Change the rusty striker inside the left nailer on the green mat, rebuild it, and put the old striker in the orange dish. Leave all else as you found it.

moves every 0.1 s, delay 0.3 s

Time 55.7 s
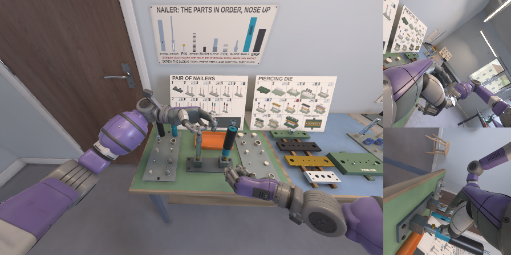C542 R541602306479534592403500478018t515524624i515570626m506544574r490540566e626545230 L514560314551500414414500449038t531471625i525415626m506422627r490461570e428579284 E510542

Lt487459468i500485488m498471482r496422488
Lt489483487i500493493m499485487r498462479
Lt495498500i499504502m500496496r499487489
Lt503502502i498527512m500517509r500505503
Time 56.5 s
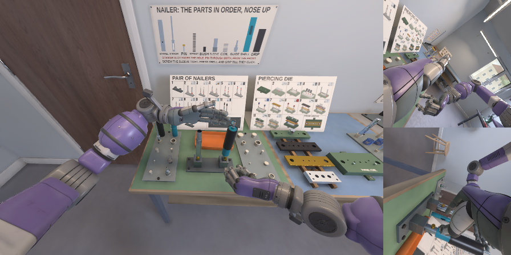C542 R541602306479534592403500478018t515524624i515570626m506544574r490540566e626545230 L514560314551500414414500449006t561400577i524387613m504370617r483368608e428579284 E510542

Lt502501500i500505497m500508496
Lt501501500r500504497
Li499508496m500509495r500510494
L500504500i499513493m500514492r501515491
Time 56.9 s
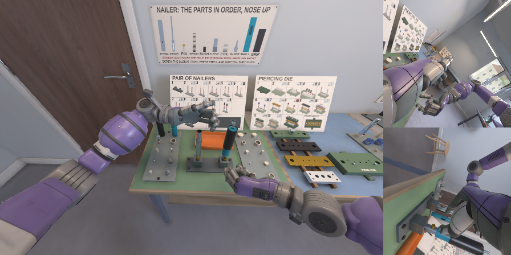C542 R541602306479534592403500478018t515524624i515570626m506544574r490540566e626545230 L514560314551500414414500449000t564404579i523419605m504415612r487419608e428579284 E510542

L500511500i500513493m500514492r501513492
L500522500i500511492m501513491r501512491
L500530500i500502498m500503498r500502498
L500535500t499499500i500502498m500502498r500502498
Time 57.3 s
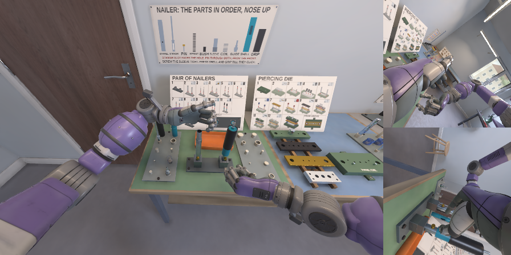C542 R541602306479534592403500478018t515524624i515570626m506544574r490540566e626545230 L514562314551500414414500449000t564404580i522431599m504428604r488433599e428580283 E510542

L500532500t498499500i500502498m500502498r500502498
L500526500t496498499r500503498
L500516499i500503498m500503497r500503498
L500508499t502501500i500501499m500501499
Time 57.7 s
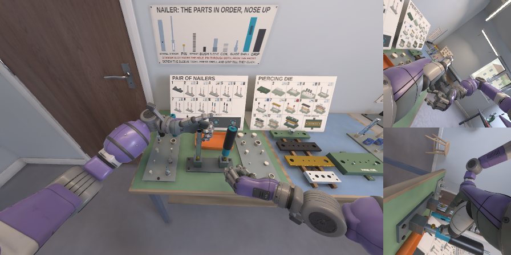C542 R541602306479534592403500477018t515524624i515570626m506544574r490540566e626545230 L514575314551500414414500449000t563404580i523436595m505434600r488438595e431584280 E510542

hold
hold
hold
L501500500i500507490m500508489r500507489
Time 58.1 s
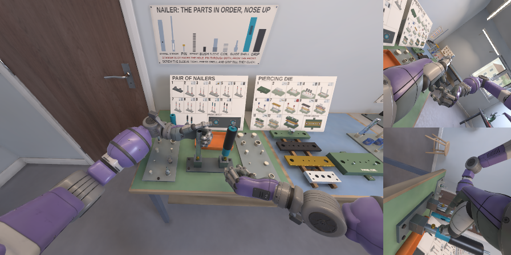C542 R541602306479534592403500478018t515524624i515570626m506544574r490540566e626545230 L514579314551500414414500449000t563404579i523438592m505436598r488441593e431585279 E510542

L502500500
Li500506490m500507489r500506489
L502499499i500506489m500507488r500506489
L502500499i500506489m500506488r500506488
L503500499i500505489m500506487r500505488
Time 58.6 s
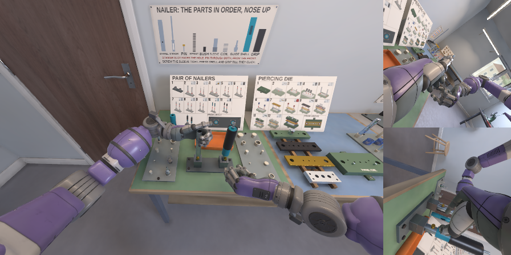C542 R541602306479534592403500478018t515524624i515570626m506544574r490540566e626545230 L515579314551500414414500449000t564404579i523444583m505443588r488447583e432585280 E510542

L502500499i499500500m500499500r500499500
L502500499i500500499m500500499r500500499
L502500499i500500498m500500498r500500498
L502500499i501500497m500501496r500500497
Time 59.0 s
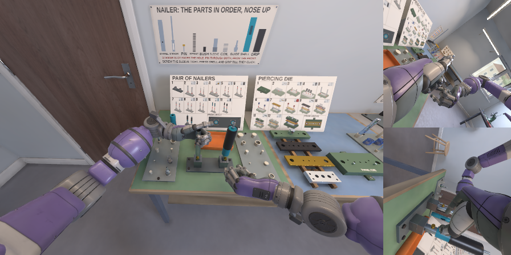C542 R541602306479534592403500478018t515524624i515570626m506544574r490540566e626545230 L516579313551500414414500449000t564404579i523451571m505450573r488454570e432585280 E510542

L502500499i500500496m500500496r500500496
L502500499i500500496m500500496r500500496
L502500498i500500495m500500495r500500496
L502500499i500500495m500500495r500500496
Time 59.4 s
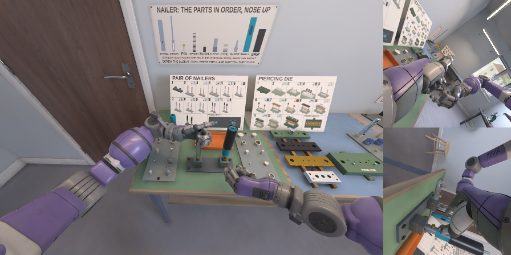C542 R541602306479534592403500477018t515524624i515570626m506544574r490540566e626545230 L516579313551500414414500449000t564404579i523450570m505450572r488453570e432586279 E510542

Li500500495m500500495r500500496
L501500500m500500495r500500496
Li501499496m500499495r500500496
Li501499496m500499495r500500496
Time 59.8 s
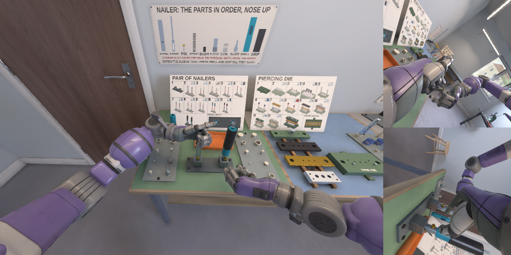C542 R541602306479534592403500477018t515524624i515570626m506544574r490540566e626545230 L517579312551500414414500449000t565404579i522451566m505451568r488454567e433586279 E510542

Li500499496m500499495r500500496
Li500499496m500499495r500500496
Li500499496m500499495
Li500499496m500499495r499500496
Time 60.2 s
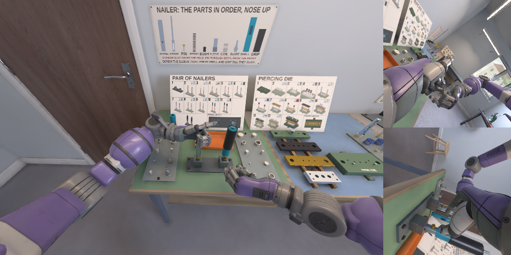C542 R541602306479534592403500477018t515524624i515570626m506544574r490540566e626545230 L517579312551501414414500449000t565405579i523452564m505452565r488455565e433586279 E510542

Li500499496m500499495
L501501499499500500500i500499496m500499495r500500496
L503501500499495500500i501499496m500499495r500499496e492502495
L505501501499488500500i501499495m500498495
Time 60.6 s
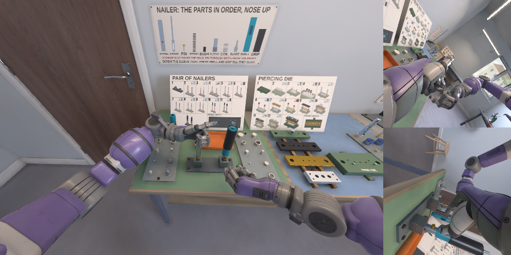C542 R541602306479534592403500478018t515524624i515570626m506544574r490540566e626545230 L517579312551501414414500449000t565405579i523453562m505454562r488456564e433586279 E510542

L505501502499485500500m500498495r500499496
L505501503499484500500m500498495r500499496
L505501504499484500500i500499496m500498495r500499496
L505501504499483500500i500498496m500498495r500499496
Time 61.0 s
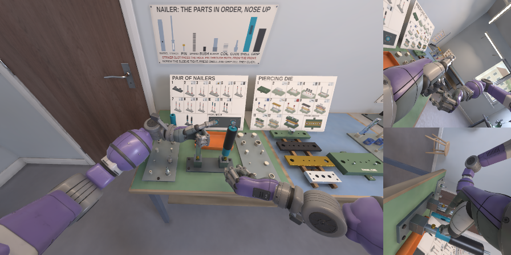C542 R541601306479534592403500477018t515524624i515570626m506544574r490540566e626545230 L519579313561500420420501439000t566405579i523454560m505455560r488457562e428587275 E510542

L505501504499483500500i500498496m500498495
L504501504499483500500m500498495r500499496
L504501505499483500500
L504501505499483500500
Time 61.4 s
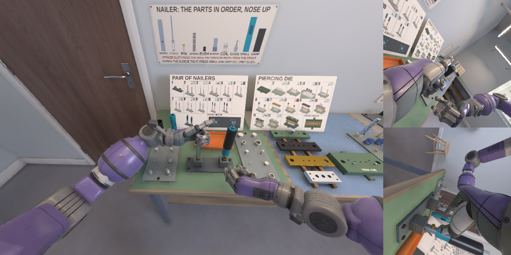C542 R541601306479534592403500477018t515524624i515570626m506544574r490540566e626545230 L522579315577501436436501423000t566405579i523456559m505457557r488458560e424590268 E510542

L503501506499483500500r500499496
L502501506499483500500
L502502506498482500500r500499496
L501502506498482500500e484489501
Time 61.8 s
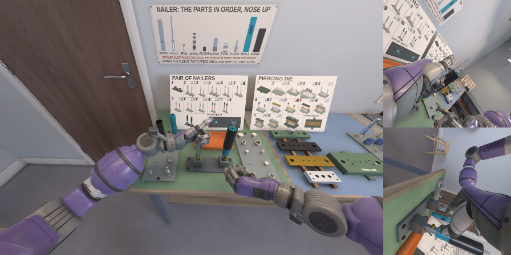C542 R541601306479534592403500477018t515524624i515570626m506544574r490540566e625545230 L525579318589501455455501411000t566405579i523456558m505458553r488459559e420591263 E510542

L501501505499484500500e494497496
L501500503499487499500r500499496e509514483
L499501504499488499500
L498501504
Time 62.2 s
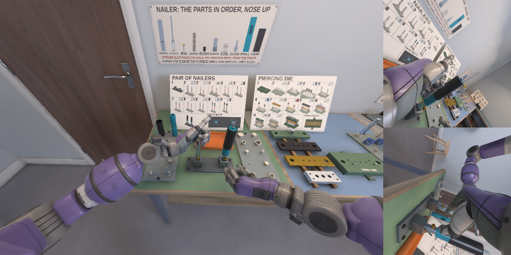C542 R541601306479534592403500477018t515524624i515570626m506544574r490540566e625545230 L526579321597501477477501403000t566405579i523457557m505458553r488459558e416589262 E510542

L498502502498496501500
L498502501498498501500
hold
hold
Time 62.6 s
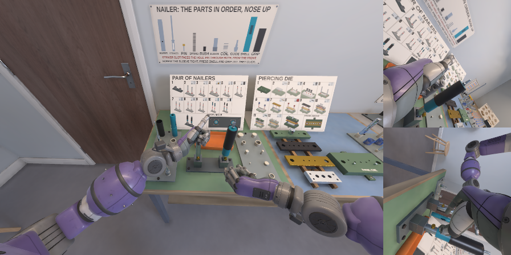C542 R541601306479534592403500477018t515524624i515570626m506544574r490540566e625545230 L527579323599500488488502401000t566405579i523457557m505458553r488460558e421595256 E510542

Li500498496m500497496
L497501500i500499501m500499502r500499501
L496501499i500496517m500497523r500496519
Li500484533m500483542r500484532
